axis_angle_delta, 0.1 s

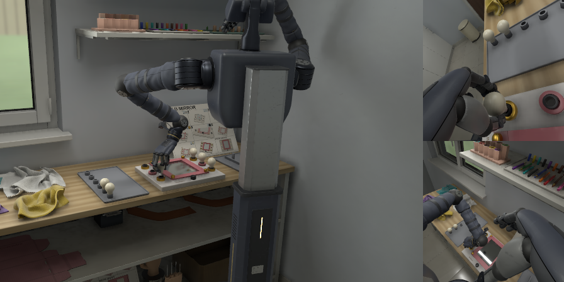R 288 -29 1459, -33 38 -87, 76 65 0, 96, tips 15 -12 123, 21 106 124, 4 106 125, -13 107 122, -28 104 102. L 334 268 841, 0 0 -100, 56 -83 0, 27, tips 15 -25 124, 24 -68 126, 6 -66 125, -10 -41 64, -21 -40 58. Base. Camera -1414 618 1503, 91 -30 -28, -30 -95 5

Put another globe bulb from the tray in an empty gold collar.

right position: 0.0 0.0 0.0; thumb: 0.0 0.0 0.0
left position: 0.0 0.0 0.0; rotation: 0.00 0.00 1.00 21.5; gripper: 3.4; thumb: 0.0 0.4 0.0; index: 0.0 -0.4 0.0; middle: 0.0 -0.4 0.0; ring: 0.0 0.0 0.0; little: 0.0 0.0 0.0
base: 0.0 0.0 0.0
